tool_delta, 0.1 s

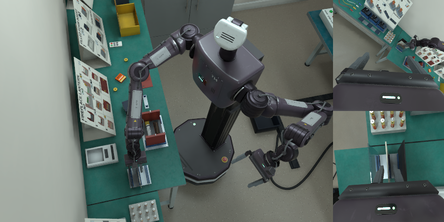R -118 1648 473, 9 91 -40, -98 0 -22, 26. L 344 1278 359, -68 70 -20, -58 -36 73, 110. Base. Camera 1748, 2 89 45, 100 -2 0

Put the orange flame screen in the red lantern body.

R500500500500500500474 L500500500500500500500 B500500500
